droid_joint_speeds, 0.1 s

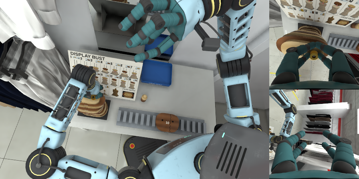R joints 114 2 -39 62 116 -73 -13, 365 142 767, -12 96 -25, -2 25 97, 44, tips 19 -30 131, 19 30 131, -19 30 131, -19 -30 131. L joints 90 60 -81 104 92 -99 114, 471 272 269, 0 0 -100, -35 -94 0, 0, tips 19 9 127, 19 -3 125, -19 -17 131, -19 17 131. Torso joints 731. Base. Camera 203 226 1006, 28 -20 -94, -35 -93 9

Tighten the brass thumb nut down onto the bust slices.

[0.01, -0.01, 0.00, -0.02, 0.00, 0.00, -0.01, 0.60, 0.000, 0.000, 0.000, 0.000, 0.000, 0.000, 0.000, 0.000, 0.000, 0.000, 0.000, 0.000, -0.01, 0.03, 0.02, 0.15, 0.03, 0.00, -1.96, 1.00, 0.000, 0.000, 0.000, 0.000, 0.000, 0.000, 0.000, 0.011, 0.000, 0.000, 0.000, 0.000, -0.002, 0.000, 0.000, 0.00]
